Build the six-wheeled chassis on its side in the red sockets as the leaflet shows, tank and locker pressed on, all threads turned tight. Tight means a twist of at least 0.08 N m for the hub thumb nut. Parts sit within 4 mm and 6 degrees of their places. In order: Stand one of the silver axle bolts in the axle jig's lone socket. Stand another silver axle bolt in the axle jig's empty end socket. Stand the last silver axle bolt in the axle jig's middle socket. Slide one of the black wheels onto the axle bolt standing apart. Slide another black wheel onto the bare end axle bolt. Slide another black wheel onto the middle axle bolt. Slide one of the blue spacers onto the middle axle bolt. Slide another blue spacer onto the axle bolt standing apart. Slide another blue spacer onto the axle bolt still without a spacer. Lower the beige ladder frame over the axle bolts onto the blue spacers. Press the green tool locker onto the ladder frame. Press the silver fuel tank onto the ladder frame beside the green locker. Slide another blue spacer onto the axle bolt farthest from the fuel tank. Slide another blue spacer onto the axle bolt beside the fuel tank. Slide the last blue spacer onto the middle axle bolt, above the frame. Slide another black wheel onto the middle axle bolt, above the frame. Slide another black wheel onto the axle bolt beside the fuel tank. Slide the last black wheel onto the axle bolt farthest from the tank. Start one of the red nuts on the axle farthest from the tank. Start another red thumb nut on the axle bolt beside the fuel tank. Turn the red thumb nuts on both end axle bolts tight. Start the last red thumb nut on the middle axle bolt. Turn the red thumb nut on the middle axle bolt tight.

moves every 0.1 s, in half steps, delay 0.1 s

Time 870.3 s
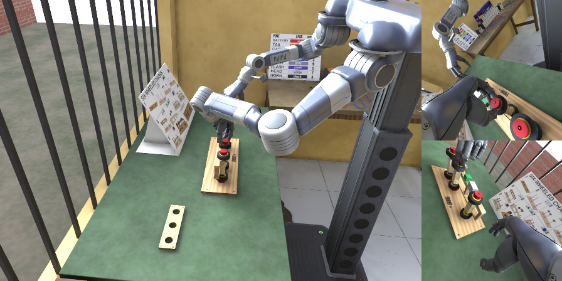C532 R531660570500600500413500451060t515509624i524584625m506584626r490541566l479539559e623601616 L517653496502600502446502416019t511469623i524433626m506438624r490457556l478458551e547598416

L502476498t500504500i500496500m500495500
L505460494500498500500t502511501i500490500m500488501r500502503l500501501e495480489
L510456477500482500500t503519501i500483500m500481501r500502506l501502505e512484461
L518462458500464500500t503521501i500483500m500480501r500502506l501501504e537496433
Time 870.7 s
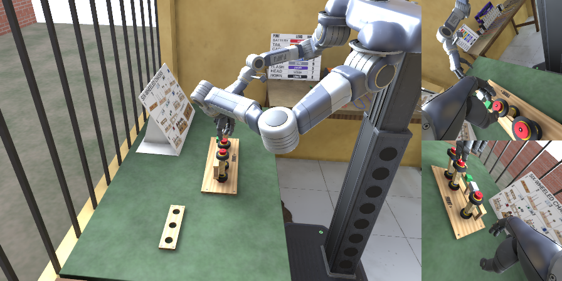C532 R531660570500600500413500451060t515509624i524584625m506584626r490541566l479539559e623601616 L518647495501600502448502415036t512478624i524425626m506428625r490459558l478459552e547595414

L524474440500452500500m500486500r500500502l501502504e559504420
L527484430500444500500r500500502l500501504e577508413
L529488429500440500500r500500502l500501504e587508418
L531490431500440500500l500500502e592504427
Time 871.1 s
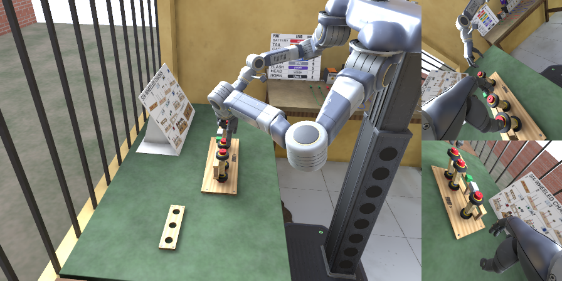C532 R531660569500600500413500451060t515509624i524584625m506584626r490541566l479539559e623601616 L523642482500600502485502401070t514495625i524411626m506411625r490460563l478461558e560595397

L529490433498440500500r500500502l501500501
L529490433498440500500r500500502
L529490431500440498500
L529490431500440498500
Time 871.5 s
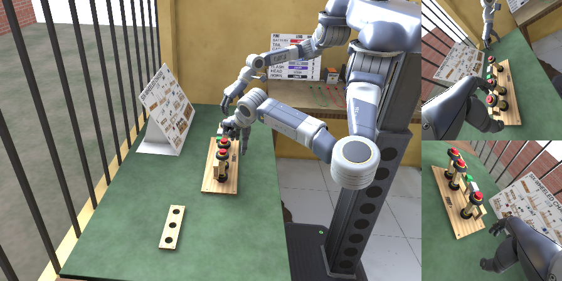C532 R531660569500600500413500451060t515509624i524584625m506584626r490541566l479539559e623601616 L529640466499600501531502405070t514496625i524411626m506410625r490460565l479461559e582596382

L529490431498440500500
L527490430498442500500e594494486
L525490436498446498500
L524492444498452498500
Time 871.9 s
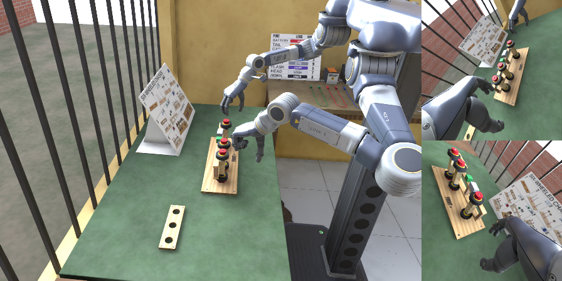C532 R531660569500600500413500451060t515509624i524584625m506584626r490541566l479539559e623601616 L535638451499600501570501429070t514496625i524411626m506410625r490460566l479461559e605596377

L518494460498464500500
L511496475500476500500
L507498487
L505500494498498498500
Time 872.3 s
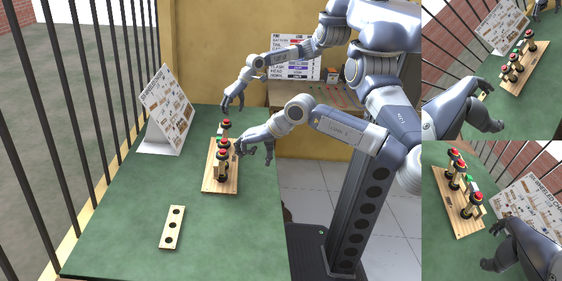C532 R531660569500600500413500451060t515509624i524584625m506584626r490541566l479539559e623601616 L538637443499600501586501448070t514496625i524411626m506410625r490460566l479461559e618597378

hold
hold
hold
L502498500
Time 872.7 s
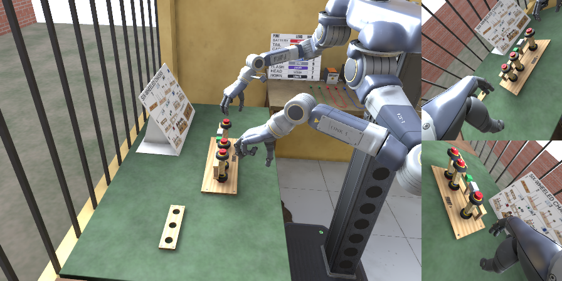C532 R531660569500600500413500451060t515509624i524584625m506584626r490541566l479539559e623601616 L538637443500600500586500448070t514496625i524411626m506410625r490460566l479461559e618597378

hold
hold
hold
hold
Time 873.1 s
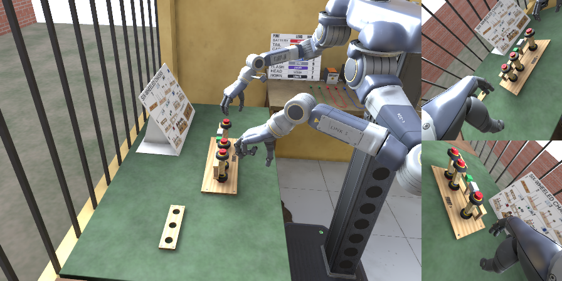C532 R531660569500600500413500451060t515509624i524584625m506584626r490541566l479539559e623601616 L538637443500600500586500448070t514496625i524411626m506410625r490460566l479461559e618597378

hold
hold
hold
hold
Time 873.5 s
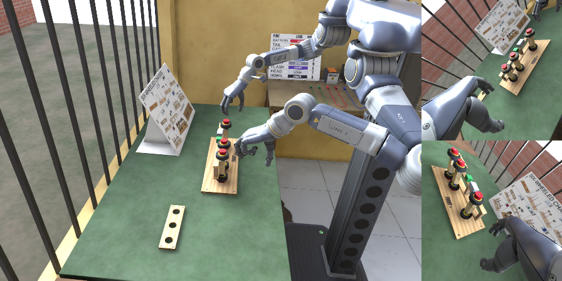C532 R531660569500600500413500451060t515509624i524584625m506584626r490541566l479539559e623601616 L538637443500600500586500448070t514496625i524411626m506410625r490460566l479461559e618597378

done
